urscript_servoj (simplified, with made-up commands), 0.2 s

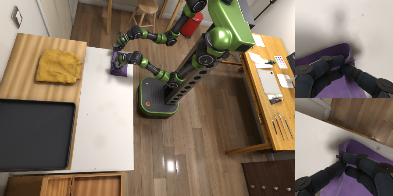R joints -17 2 113 2 -57 168, 575 -86 876, 32 -1 -95, -86 -43 -28, 0, tips 0 -6 142, 12 8 144, -12 8 145. L joints -15 2 112 3 -57 166, 577 95 874, 31 2 -95, 86 -43 28, 0, tips 0 4 140, 12 -7 144, -12 -7 144. Torso joints 593. Base. Camera 644 854 2041, -24 -40 -89, -97 3 25
right: servoj([-0.2882, 0.0312, 1.9664, 0.0352, -1.0024, 2.9277])
right: rq_move(255)
right: set_thumb([0.000, -0.006, 0.142])
right: set_index([0.012, 0.008, 0.144])
right: set_middle([-0.012, 0.008, 0.145])
left: servoj([-0.2654, 0.0301, 1.9623, 0.0529, -1.0026, 2.9044])
left: rq_move(255)
left: set_thumb([0.000, 0.004, 0.140])
left: set_index([0.012, -0.007, 0.144])
left: set_middle([-0.012, -0.007, 0.144])
set_torso([0.593])
set_base([0.000, 0.000, 0.0000])

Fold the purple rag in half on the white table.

right: servoj([-0.3177, -0.0490, 2.0142, 0.0098, -0.9229, 2.9282])
right: set_thumb([0.000, 0.014, 0.130])
right: set_index([0.012, -0.009, 0.135])
right: set_middle([-0.012, -0.011, 0.136])
left: servoj([-0.2761, -0.0523, 2.0110, 0.0437, -0.9173, 2.8940])
left: set_thumb([0.000, -0.012, 0.130])
left: set_index([0.012, 0.008, 0.136])
left: set_middle([-0.012, 0.009, 0.136])
set_base([0.000, 0.000, -0.0002])
